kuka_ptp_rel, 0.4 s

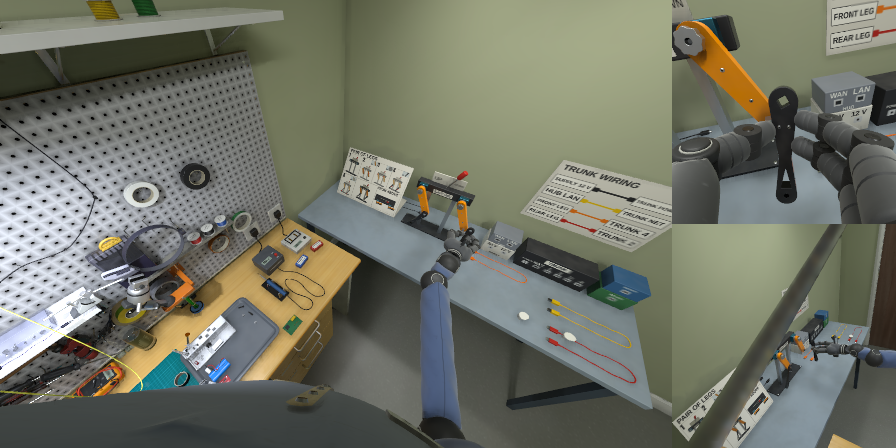R joints 8 -1 -6 92 31 -24 97, 931 -319 183, 89 -38 -26, -44 -88 -20, 17, tips 0 -20 176, 15 20 177, -15 19 177. Torso joints 904. Base. Camera 131 22 960, 65 22 -73, 32 -95 0

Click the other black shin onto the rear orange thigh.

PTP_REL {A1 0.88, A2 -2.14, A3 2.67, A4 -11.70, A5 -6.83, A6 19.29, A7 16.61}
GRIP(2.9)
